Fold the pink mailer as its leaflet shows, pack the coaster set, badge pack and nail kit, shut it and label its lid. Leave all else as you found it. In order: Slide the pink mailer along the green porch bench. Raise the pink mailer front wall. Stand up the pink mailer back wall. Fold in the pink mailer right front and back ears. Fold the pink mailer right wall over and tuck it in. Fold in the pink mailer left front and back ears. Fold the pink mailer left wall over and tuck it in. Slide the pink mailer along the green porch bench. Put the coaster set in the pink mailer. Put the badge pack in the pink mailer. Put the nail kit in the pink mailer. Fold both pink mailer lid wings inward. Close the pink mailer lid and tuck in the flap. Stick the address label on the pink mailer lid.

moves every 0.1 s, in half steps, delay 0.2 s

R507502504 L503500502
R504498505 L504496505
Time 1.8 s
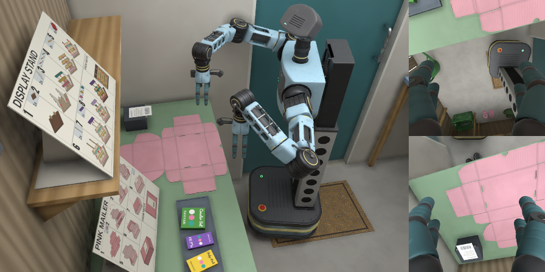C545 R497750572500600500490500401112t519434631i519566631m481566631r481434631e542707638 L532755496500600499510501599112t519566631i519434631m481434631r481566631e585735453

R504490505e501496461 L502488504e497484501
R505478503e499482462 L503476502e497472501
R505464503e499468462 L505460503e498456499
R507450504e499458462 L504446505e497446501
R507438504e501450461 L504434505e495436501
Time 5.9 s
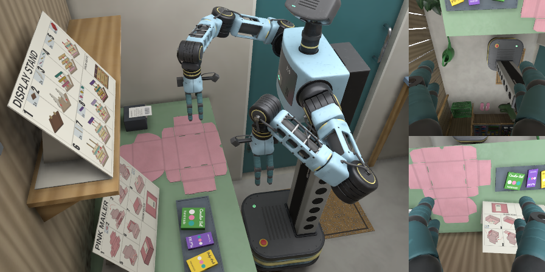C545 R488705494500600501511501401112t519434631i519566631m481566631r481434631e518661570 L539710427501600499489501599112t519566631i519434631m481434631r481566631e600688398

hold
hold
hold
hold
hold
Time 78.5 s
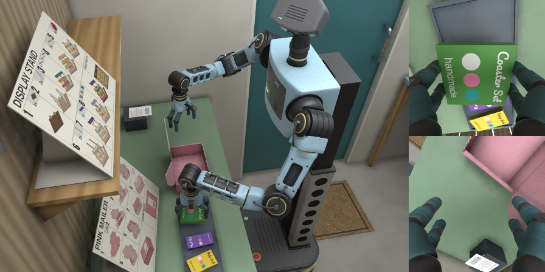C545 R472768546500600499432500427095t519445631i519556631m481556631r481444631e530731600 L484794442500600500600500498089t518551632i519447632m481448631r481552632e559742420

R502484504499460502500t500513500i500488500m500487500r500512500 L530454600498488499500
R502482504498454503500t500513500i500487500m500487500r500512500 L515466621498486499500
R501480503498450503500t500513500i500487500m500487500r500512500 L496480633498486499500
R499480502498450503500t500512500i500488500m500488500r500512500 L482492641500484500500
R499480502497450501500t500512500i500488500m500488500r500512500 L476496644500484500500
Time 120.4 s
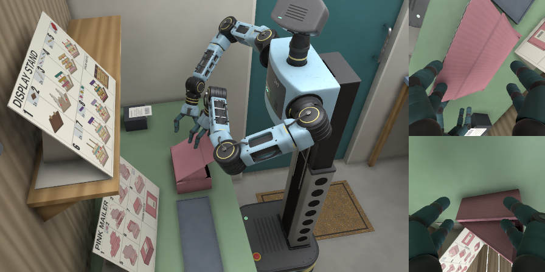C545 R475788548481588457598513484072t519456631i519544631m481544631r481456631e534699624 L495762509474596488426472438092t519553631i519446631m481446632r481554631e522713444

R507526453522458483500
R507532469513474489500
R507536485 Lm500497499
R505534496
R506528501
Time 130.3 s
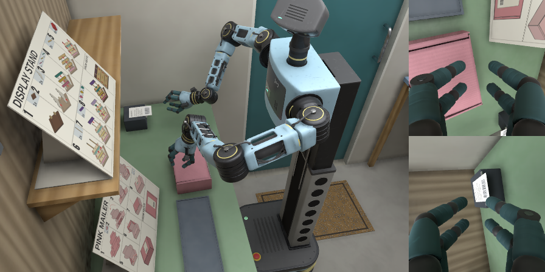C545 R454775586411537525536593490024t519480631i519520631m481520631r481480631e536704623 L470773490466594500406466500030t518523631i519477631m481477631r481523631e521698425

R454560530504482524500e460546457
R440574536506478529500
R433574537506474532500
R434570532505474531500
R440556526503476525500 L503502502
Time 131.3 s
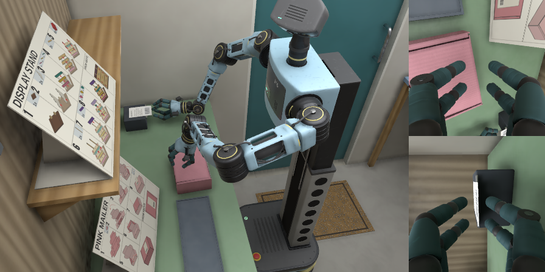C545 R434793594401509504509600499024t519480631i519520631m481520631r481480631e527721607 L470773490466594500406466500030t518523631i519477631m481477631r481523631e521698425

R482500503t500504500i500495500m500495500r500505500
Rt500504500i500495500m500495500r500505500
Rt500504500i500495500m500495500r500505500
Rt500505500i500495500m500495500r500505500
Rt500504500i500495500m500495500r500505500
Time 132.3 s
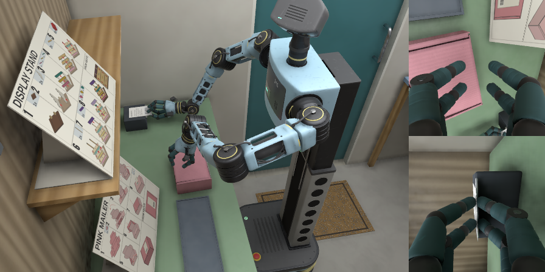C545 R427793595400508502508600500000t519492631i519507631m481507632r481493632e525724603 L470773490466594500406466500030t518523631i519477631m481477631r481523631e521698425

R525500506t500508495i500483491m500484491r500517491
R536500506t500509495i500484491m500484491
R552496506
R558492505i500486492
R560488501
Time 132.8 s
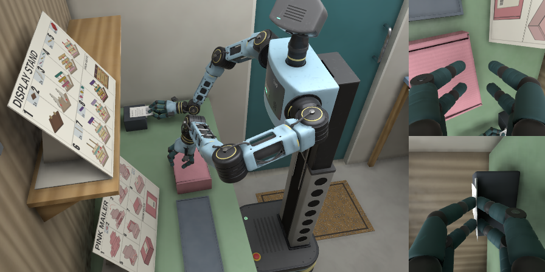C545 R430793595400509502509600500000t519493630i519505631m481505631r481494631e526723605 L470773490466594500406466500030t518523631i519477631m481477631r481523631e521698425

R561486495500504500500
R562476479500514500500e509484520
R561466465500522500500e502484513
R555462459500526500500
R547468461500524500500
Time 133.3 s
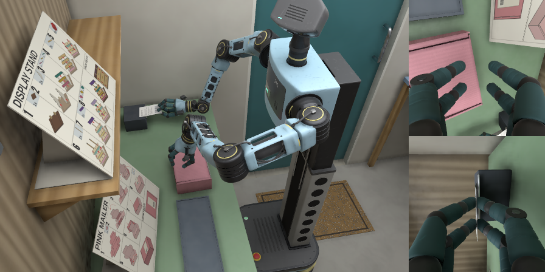C545 R442790594401509505509600500000t519494630i519505630m481505631r481494631e530718613 L470773490466594500406466500030t518523631i519477631m481477631r481523631e521698425

R530478474
R516490486
R507498497499504502500
hold
hold
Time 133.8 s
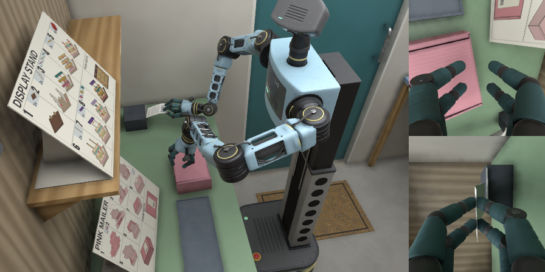C545 R450784587402509518509600499000t519494630i519505630m481505631r481494631e531716615 L470773490466594500406466500030t518523631i519477631m481477631r481523631e521698425

hold
R512496477500498500500
R523490451500494500500
R536482421499492497500
R546476401499490497500
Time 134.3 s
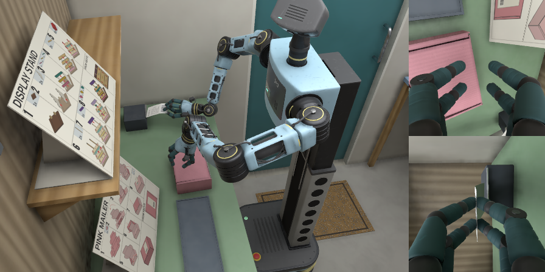C545 R450784587402509519509600498000t519494630i519505630m481505631r481494631e531717614 L470773490466594500406466500030t518523631i519477631m481477631r481523631e521698425

R551472388500490496500
R553472382500490496500
R551472381499490497500e472524457
R553472382499490497500
R556476384499490497500
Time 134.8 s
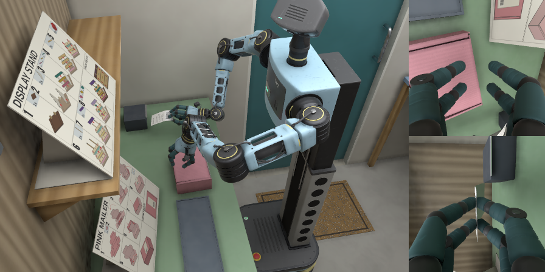C545 R459779567402512513512599499000t519494630i519505630m481505631r481494631e531718613 L470773490466594500406466500030t518523631i519477631m481477631r481523631e521698425

R560482389499490497500
R565490392499490497500
R568494396499490497500
R569498397499492497500e482548421
R569500397499492497500e484546415
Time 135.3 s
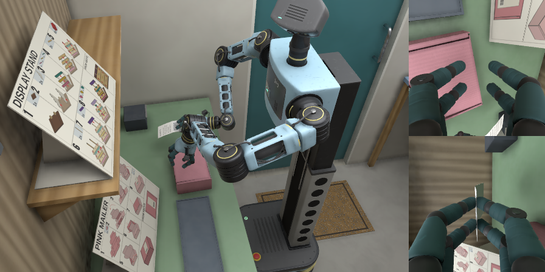C545 R470775543401514507514599500000t519494630i519505630m481505631r481494631e528724605 L470773490466594500406466500030t518523631i519477631m481477631r481523631e521698425

R570500400499492497500
R568502403499492497500
R556506424499494497500
R539514447499496495500 L503502507
R524530472500498493500 L496508521
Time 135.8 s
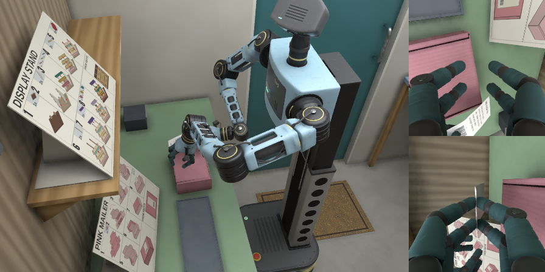C545 R483774521401517502517599500000t519494630i519505630m481505631r481494631e526733591 L470773490466594500406466500030t518523631i519477631m481477631r481523631e521698425

R512544488499498490500 L490516540
R507550500499498486500 L482524561
R507548504501500479500 L475528576
R509538505500500477500 L474530585
R510528506499500474500 L474532585
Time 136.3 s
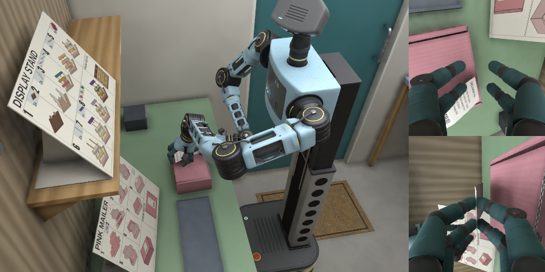C545 R488780514402522500522598500000t519494630i519505630m481505631r481494631e528738585 L469775494466594500406466500030t518523631i519477631m481477631r481523631e519700431

R510516503 L481538570
R507508504 L486544550
L494546529
L499546513
L501540505
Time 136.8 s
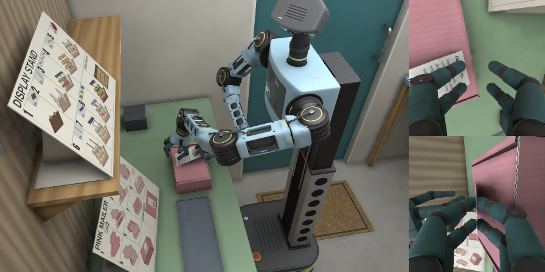C545 R489786514406535500535594500000t519494630i519505630m481505631r481494631e529738586 L463782509466594500406466500030t518523631i519477631m481477631r481523631e518705448

L502532504
L503526502e502510504
L503520502
hold
L502516501i500497502m500496501
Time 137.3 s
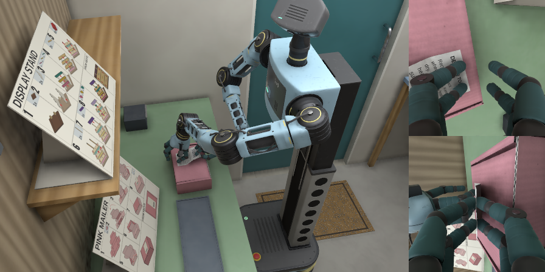C545 R489786514407535500535593500000t519493630i519505630m481506631r481494631e529738586 L463789510466594500406466500029t518523631i519478630m481479630r481523631e520709452

L499514502i500496502m500495502
Li500495503m500494502
Li500494503m500493503
Li500493503m500492503
Rt500504498i500493497m500491496r500508496 Li500492503m500492503
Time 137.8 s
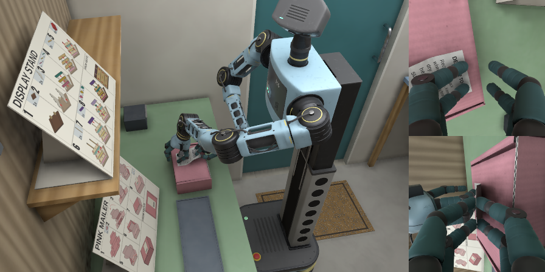C545 R489786514406535500535594500000t519493630i519505630m481506631r481494631e529738586 L463789511466594500406466500027t518523631i519481629m481481630r481523631e520708452

R502498504t500501500i500499500m500499500r500499500 Li500492503m500491503
Rt500498500i500502500m500502500r500498500 Li500491503m500490503
R502498504t500496500i500504500m500504500r500496500
R507498504t500492500i500509500m500510500r500491500 Li500490504m500489503
R513498506499500497500t500492500i500509500m500510499
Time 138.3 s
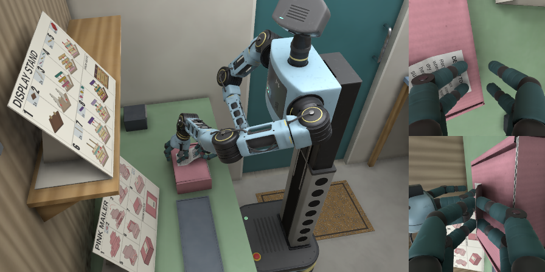C545 R490785514406535500535594500000t519492631i519506631m481507632r481493631e529738586 L463789511466594500406466500027t518523631i519480630m481480630r481523631e519708452

R524498507500500496500t500495500m500509498 Li500489504m500488503
R534498509e497502489 Li500489503
R547496507501498491500m500499497 Li500489503m500488502
R558496509499498486500m500496497 Lm500489502
R556496513498498485500t500500501m500494497
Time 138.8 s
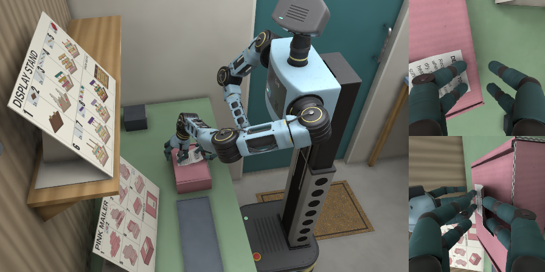C545 R491785515407536501536593500016t519484631i519516631m481522632r481484631e529738587 L463789511467594500406467500029t518523631i519478631m481478631r481523631e519708452

R542494519498500487500m500493497 Lm500494502
R514494539500506493500m500494498 L500520500i500494502m500495501
R490494566500514496500m500495499 L504518500i500494502m500495501
R470490592501520498500 L511516502i500494502m500495501
R451484608500522500500m500498500 L521516504500500500500m500495501
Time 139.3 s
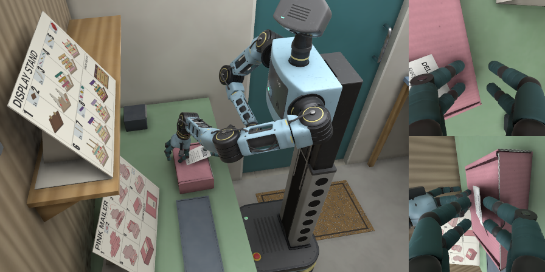C545 R500784518410543501543590500016t519484631i519516631m481517629r481484631e531738590 L464788511467594500406467500032t518523631i519476632m481475632r481523631e519708453

R434480612500522500500t500488500i500512500m500513501r500488500 L534514506501500498500i500493502
R421478611500524500500t500476500i500524500m500529501r500476500 L543514510500500496500i500491502
R414478607498526499500t500475500i500525500m500536500r500475500 L551512512500500493500i500488502
R410480607499528497500m500532498e483450536 L554512512501500491500i500487502
R412480599499526497500t500493499m500523496 L554512512500500488500i500486502m500490502
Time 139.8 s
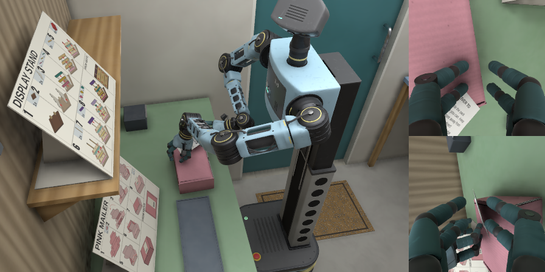C545 R490780538412545514544589494036t519473632i519525631m481524630r481475631e532729604 L467789511468595500405468500026t518523631i519481631m481479630r481523631e519708451

R420482589499524497500m500513497 L554512512500500488500i500485502
R440488569499518497500m500506499 L554512512500500488500m500490502
R465494542m500500501 L555512510500500488500i500485502m500490502
Rm500495502 L552512511m500490502
R498500508500502500500m500492502 L544510508500500493500i500486502
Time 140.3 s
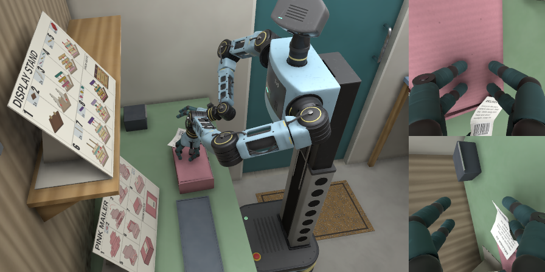C545 R473777557416547528544588485069t519457631i519542631m481557628r481458631e531719613 L477790513474597500403474500028t518523631i519479631m481478631r481523631e520709449

Rm500491502 L534502506i500486502
Rm500491502 L521488504500500496500
Rm500491502 L511472486t500512500i500476499m500479500r500512500
Rm500492501 L502456454t500520500i500469496m500477498r500520500
Rm500494501 L498446422i500487498m500487499
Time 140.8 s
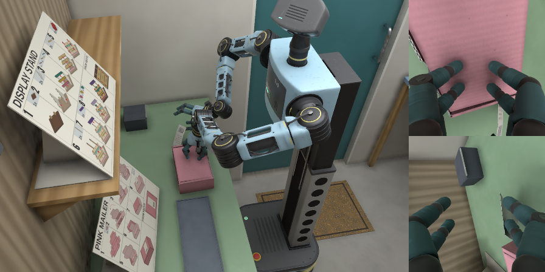C545 R471776559417547530544588484069t519457631i519542631m481549630r481458631e531718613 L484789514479598500402479500036t518523631i519471632m481472632r481523631e520710448

R503502502m500496500 L497442397i500500499m500497499e506456386
L497442386i500508501e514450380
L495440380
L496444387
Rm500501500 L496448399i500502500
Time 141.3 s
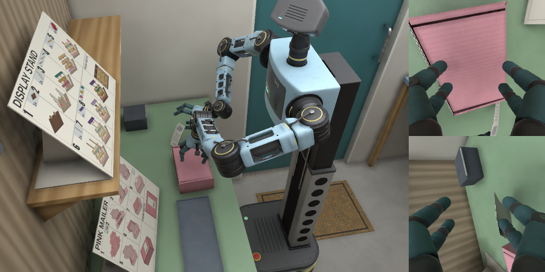C545 R471776559417547530544588484069t519457631i519542631m481541631r481458631e531718613 L484779499479598501402479500073t518543631i519453631m481455631r481542631e520702432

L497460423
Rm500502500 L500476453
hold
Rm500502500
hold
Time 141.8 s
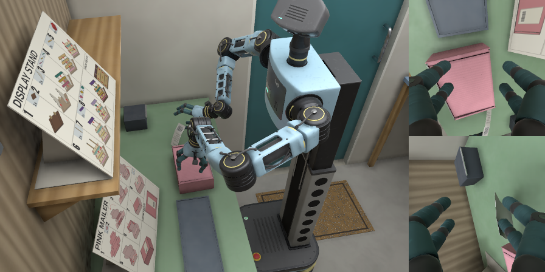C545 R471776559417547530544588484069t519457631i519542631m481541631r481458631e531718614 L482769480479598501402479500070t518543631i519457631m481456631r481542631e525695415

hold
Rm500501500
hold
hold
hold
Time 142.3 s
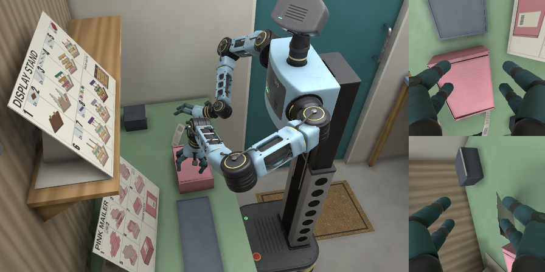C545 R471776559417547530544588484069t519457631i519542631m481543631r481458631e531718614 L482769479479598500402479500070t518543631i519457631m481456631r481542631e525695414

R505496503501500503500t500505500i500495500m500501500r500505500 L500502504
R509490501504502505500 L496500502500496500500t500495500i500506500m500506500r500494500
R513482498506502509500t500505500i500495500 L490500501500494500500t500489500i500512500m500512500r500488500
R514476497508504510500t500505500i500495500r500505500 L484500500500490500500t500489500i500512500m500512500r500488500
R514472497510504511500t500505500i500495500r500505500 L477500500500488500500t500488500i500512500m500512500r500488500
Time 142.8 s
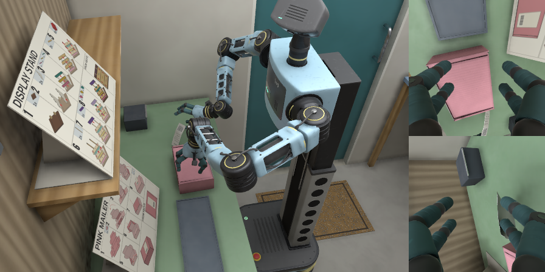C545 R472775559416545531543589485062t519461631i519539631m481544631r481461631e531718613 L482769479479598500402479499066t518541631i519459631m481459631r481540631e525695414

R515470498510504511500t500505500i500495500r500505500 L469498500500486500500t500489500i500511500m500512500r500489500
R515468498512504512500t500505500i500495500r500505500 L466498498500482500500t500496499i500505499m500505499r500495499
R516468496511504513500t500505500i500495500r500505500 L463498499500480500500t500496500i500504500m500504500r500496500
R516468496511504513500t500505500i500495500r500505500 L462498498499480502500t500496499i500504499m500504499r500496499
R516470496511502513500t500505500i500495500r500505500 L462498498499480502500t500492499i500510498m500511498r500490498
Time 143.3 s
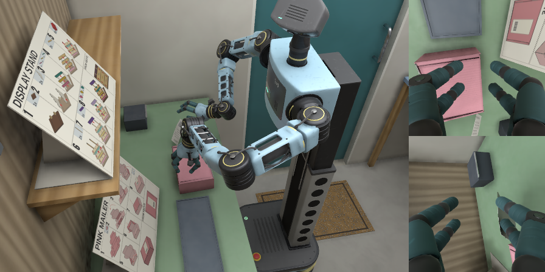C545 R474768558414537536536593491049t519468631i519533631m481544631r481467631e531720612 L476769478480598498403480489036t518526631i519474631m481474631r481525631e524695416

R516472493510502511500t500505500i500495500r500505500 L463498496499482502500t500498500i500503500m500503500r500497500
R517476484510502511500t500505500i500495500r500505500 L466498498500482500500t500495499i500508498m500508498r500492498
R517484464510504511500t500505500i500495500r500506500 L469498497500484500500t500503501i500497501m500497501r500504501
R516494442508504510500t500505500i500495500r500506500e478554421 L475498499500486500500
R517504422506502509500t500505500i500495500r500506500e498574407 L482500499499490502500
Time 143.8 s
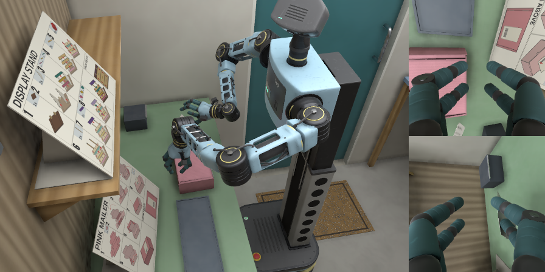C545 R477762555412528540529596497034t519476631i519526631m481544631r481474631e529722609 L467768477480598495405480477022t518520630i519481630m481481630r481518630e522695420

R519510411506502509500t500505500i500495500r500506500e518586401 L488500500
R520512409506502506500t500505500i500495500r500506500e529586394 L495500501499496502500
R521512407506502506500t500505500i500495500r500506500e530576389
R521512407506500506500t500505500i500495500r500506500e529564387
R519512406505500508500t500505500i500495500r500506500e533556384
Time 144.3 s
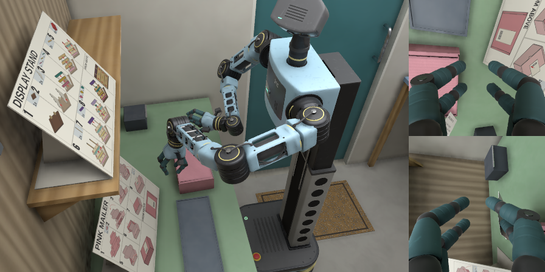C545 R480762539412521543523597501020t519483631i519519631m481544631r481483631e531735595 L464768476480598494407479471030t518523631i519477631m481478631r481523631e521696423

R519512406505500508500t500505500i500495500r500506500e539548381
R519512406505500508500t500505500i500495500r500506500e545540380
R519510406506500506500t500505500i500495500r500506500e549532377
R520510409506500506500t500505500i500495500r500506500e549522377
R518510420506500506500t500505500i500495500e544514389
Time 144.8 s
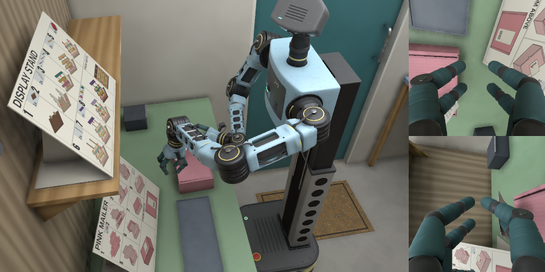C545 R483765519412514545519598505005t519491631i519512631m481544631r481491631e539746575 L464768476480598494407479471030t518523631i519477631m481478631r481523631e521696423

R515508437504500505500t500503500i500495500e537504403
R510506460t500501499i500498499m500498500r500502499e524500430
Rt500504498i500493497m500492500r500507497
Rt500503498i500495497m500495500r500505498
Rt500504499m500496500r500504498
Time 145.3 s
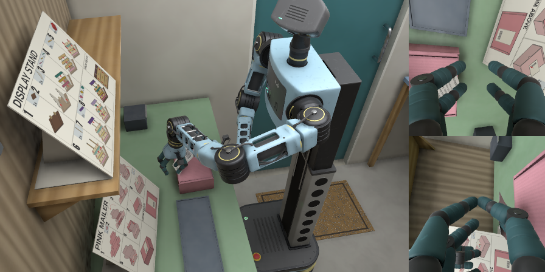C545 R486766505412510546516598508000t519494631i519508631m481543631r481496631e548750557 L464768476480598494407479471030t518523631i519477631m481478631r481523631e521696423

Ri500495498m500498500r500502499
hold
Ri500494498m500498500
Rt500504499r500501500
Rr500501500
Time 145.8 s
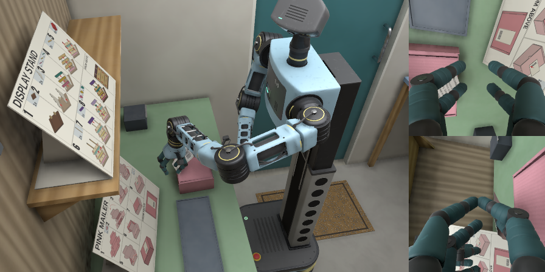C545 R486766504412510546516598508000t519495631i519508631m481538631r481501629e549750557 L464768476480598494407479471030t518523631i519477631m481478631r481523631e521696423

Rt500504498m500499500r500501500
R502498504m500498500r500501500
Rr500501500
Rr500501500
hold
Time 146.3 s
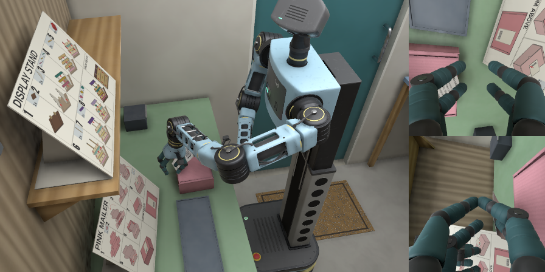C545 R486766504412510546516598508000t519496631i519508631m481536631r481502629e549750557 L464768476480598494407479471030t518523631i519477631m481478631r481523631e521696423

hold
Rt500503499
Ri500494498 B499503496
B497510483
B495520465
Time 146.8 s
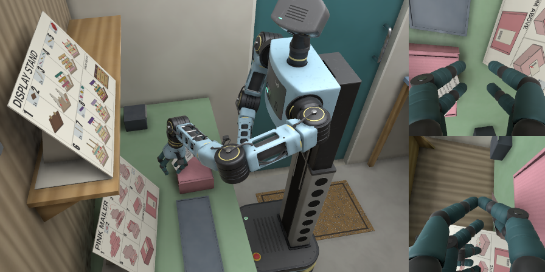C545 R486766504412510546516598508000t519496631i519508631m481535631r481503629e549750557 L464768476480598494407479471030t518523631i519477631m481478631r481523631e521696423

R503500499t500503498 B493529449
Ri500495497 B492535439
B492536437
B493534440
B494528450
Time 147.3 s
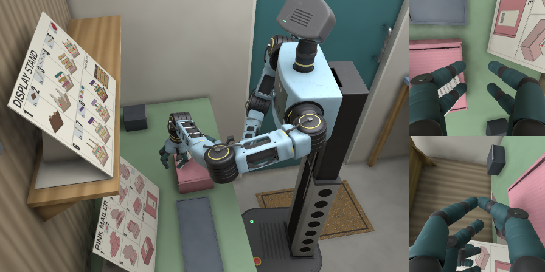C545 R491766508420510560517598505000t519495631i519508631m481535631r481503629e560750551 L465768485479598497403479487030t518523631i519477631m481478631r481523631e514696422

Rt500502499 B495520465
Ri500496498 B497509484
L490504494501500498500
hold
hold
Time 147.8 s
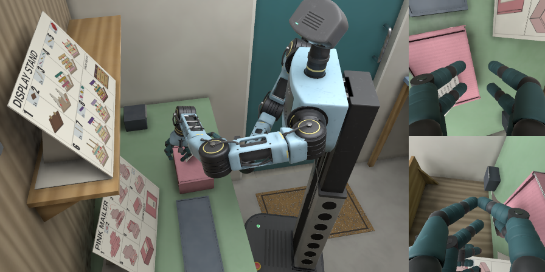C545 R497765513429510570516599503000t519495631i519508631m481535631r481503629e571750542 L468767493478598500402478500030t518523631i519477631m481478631r481523631e506696424

hold
hold
hold
Rt500502499
hold
